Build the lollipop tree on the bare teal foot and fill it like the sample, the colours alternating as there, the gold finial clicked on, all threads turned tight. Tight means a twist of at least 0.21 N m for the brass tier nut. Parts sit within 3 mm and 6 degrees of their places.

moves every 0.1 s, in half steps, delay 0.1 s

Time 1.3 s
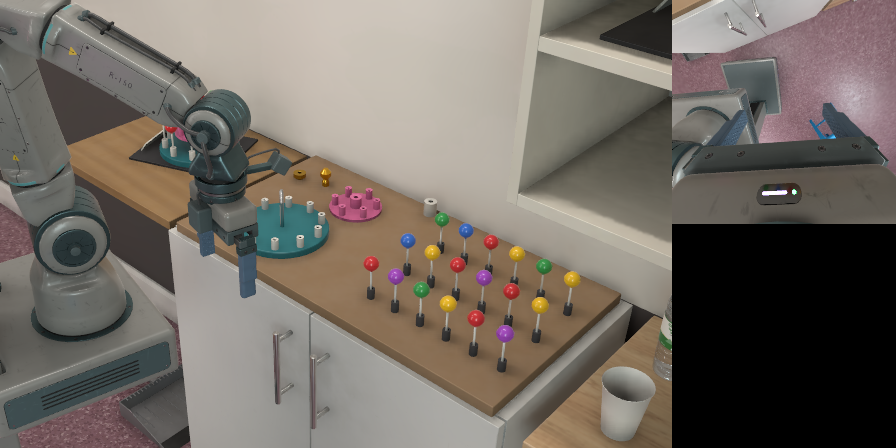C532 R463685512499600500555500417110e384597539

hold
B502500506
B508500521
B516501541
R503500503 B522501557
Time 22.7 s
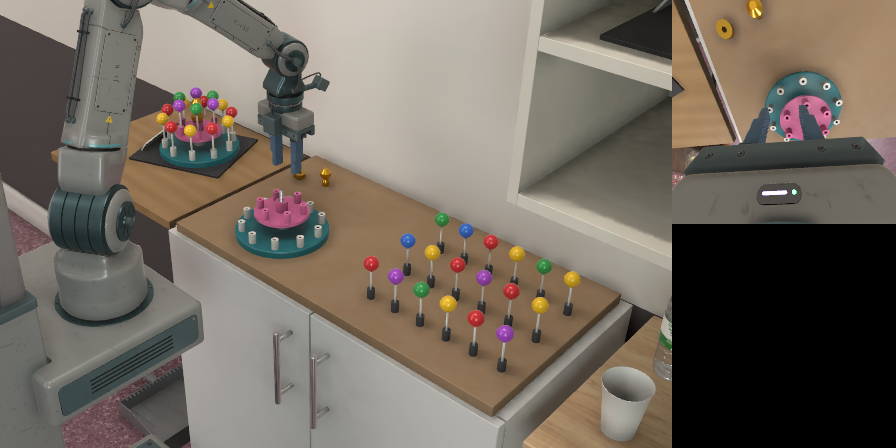C532 R479713642500600499571500430042e418604598

R514534604503498499500
R513536601e514552578
R513540601500498500500
R512544594500496500500
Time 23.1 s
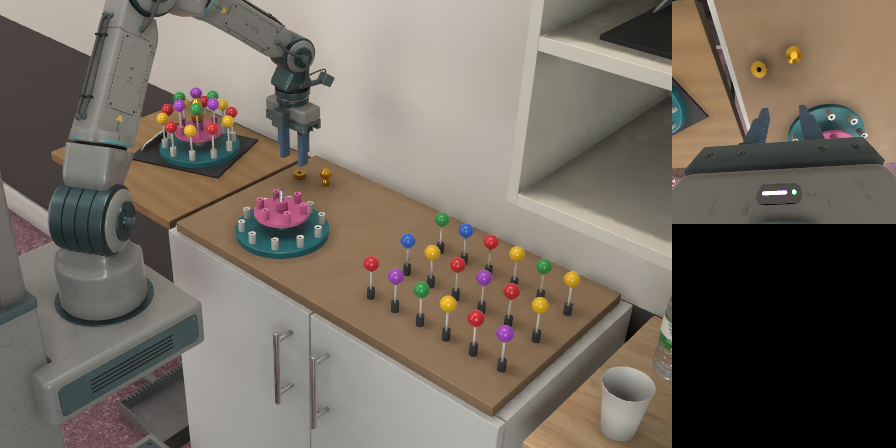C532 R482721665500600499572500431042e423617618

R509550576
R507548549
R503542523503500499500
R504530506
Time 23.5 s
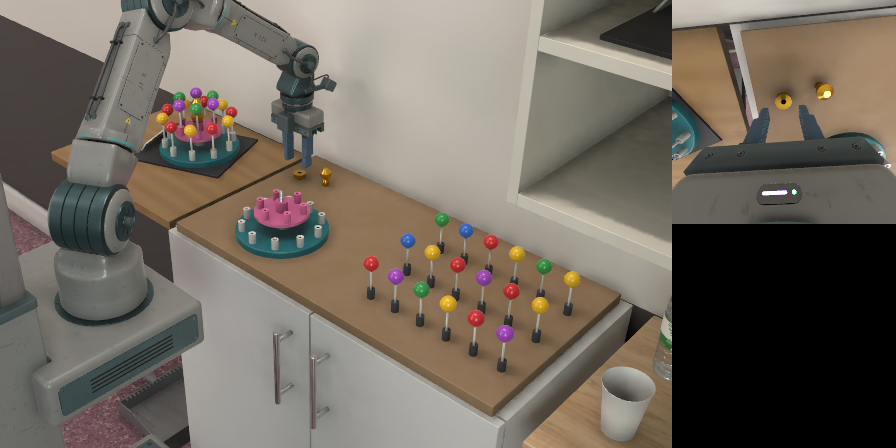C532 R483729676500600499573499432042e426625627

hold
R500504500
hold
hold
hold
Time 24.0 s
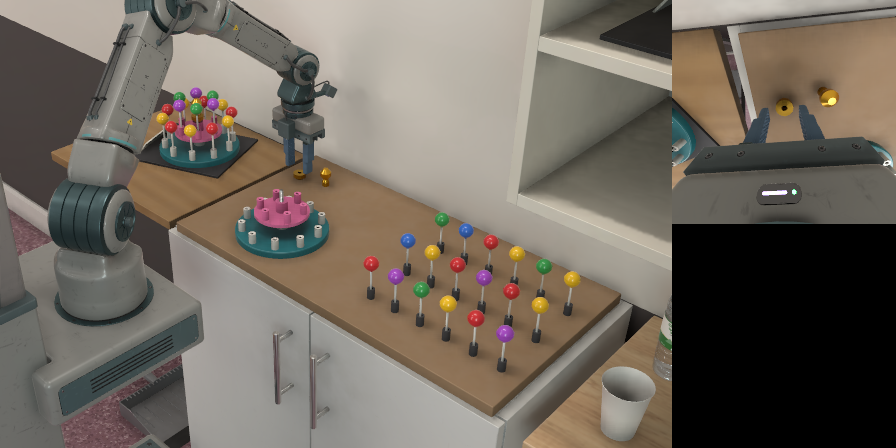C532 R483732677500600500573500431042e427627628

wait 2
R503512499500500500512
R503522499
R503528499
R502522501
R500514500
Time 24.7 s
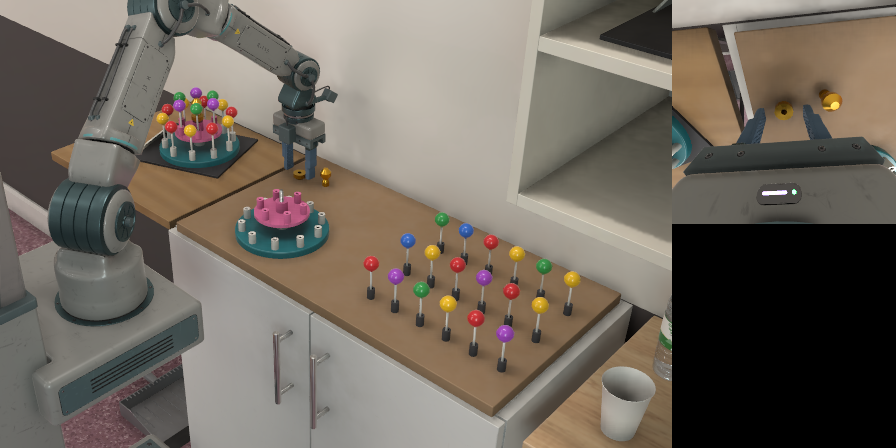C532 R484736677500600500573500431054e428628629

hold
hold
hold
R500498500500500500464
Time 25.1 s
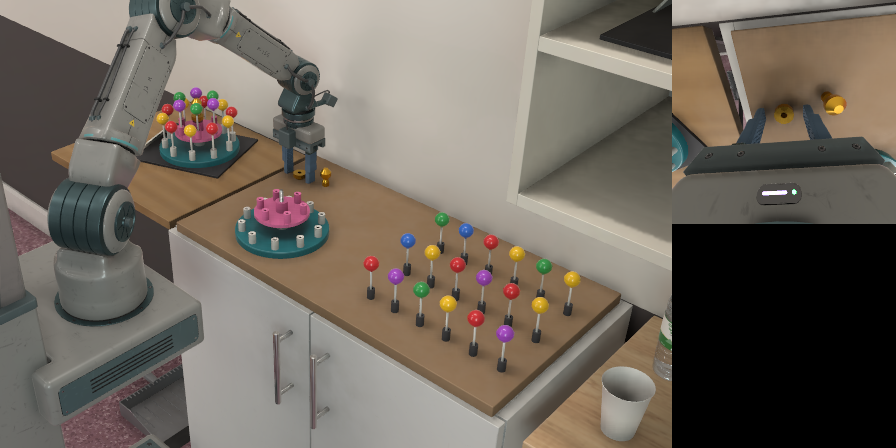C532 R484737677500600500573500431054e428629630

hold
hold
hold
R500498500
R501482498
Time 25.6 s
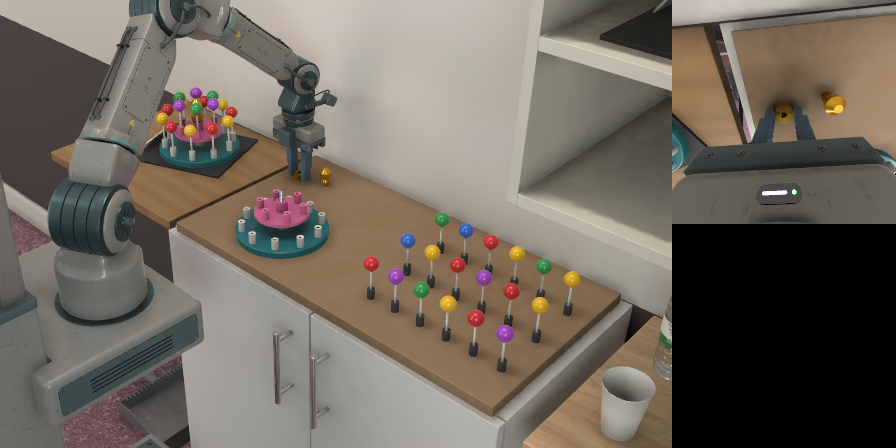C532 R484737677500600500573500431027e428629630

R501464492
R496446468
R493440440
R488440416
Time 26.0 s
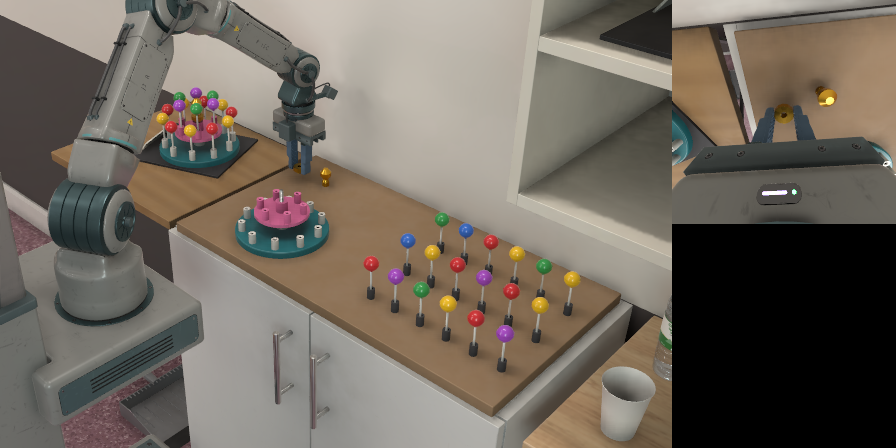C532 R484731674500600500573500431027e427625626

R487446405
R486450400e474442428
R485452398e473448425
R486452396
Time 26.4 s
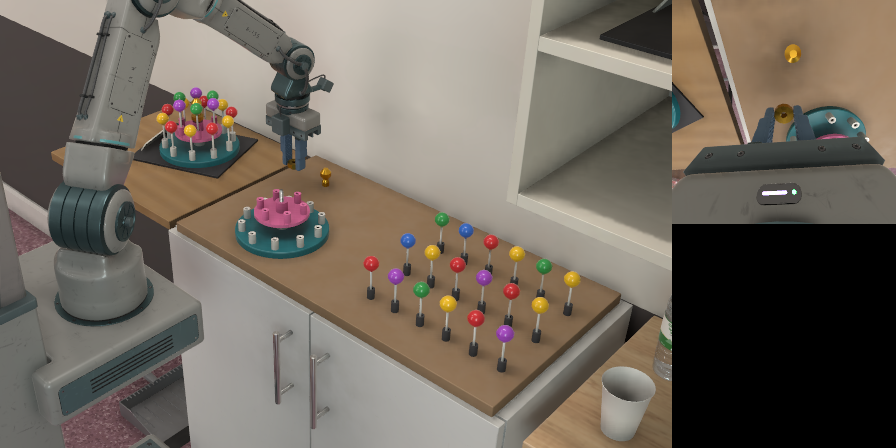C532 R481720657500600501573500431027e422613612

R488454397
R487458399
R487464403
R488480416
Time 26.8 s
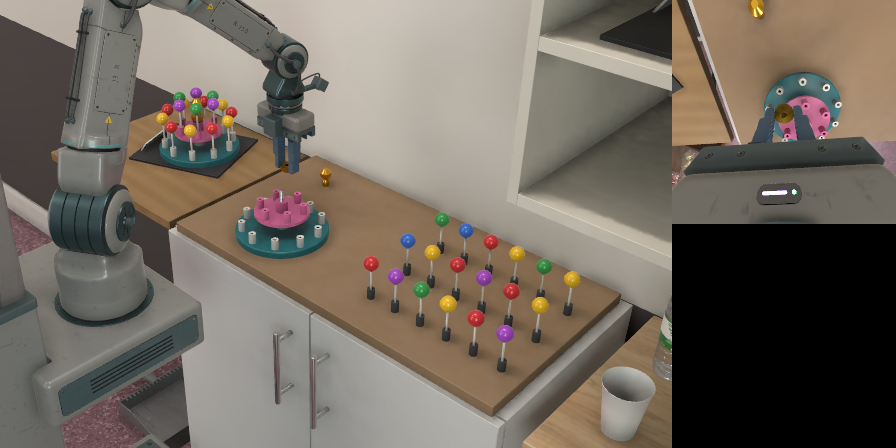C532 R478710634500600501573500432027e417601590

R493498436
R496516463
R499520487
R501516498
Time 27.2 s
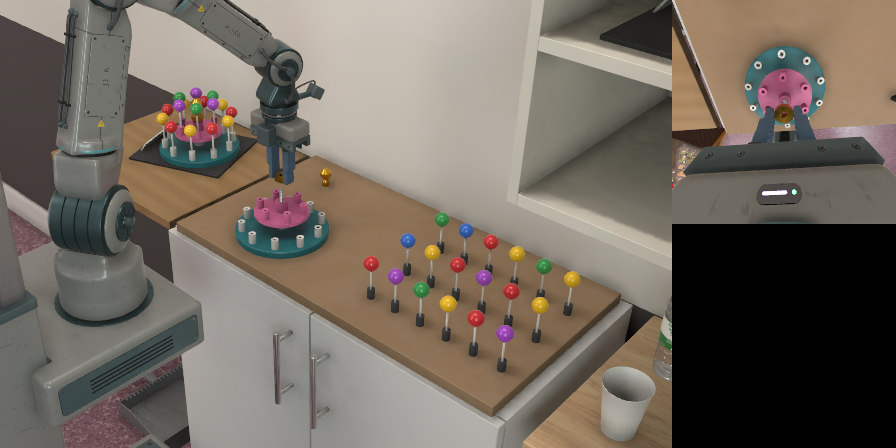C532 R477710623500600500573500431027e416600585

R502506501
hold
hold
hold
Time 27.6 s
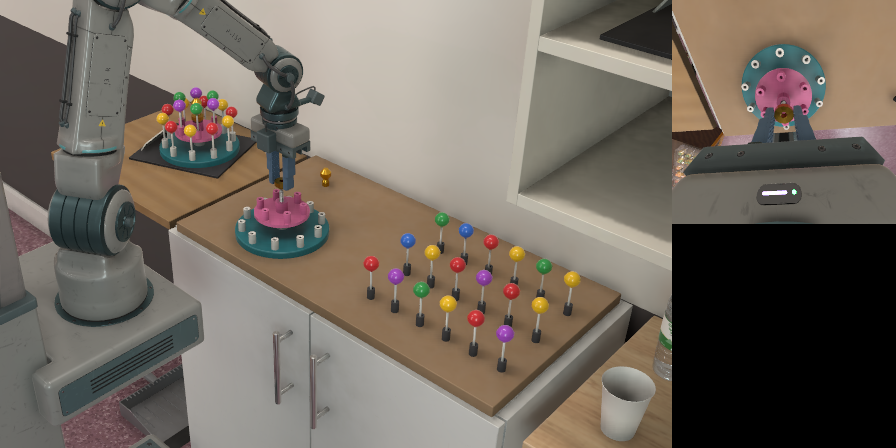C532 R477712622500600500573500432027e417600586

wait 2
R498502499
R497504501
R497506501
R500508500
R501510498
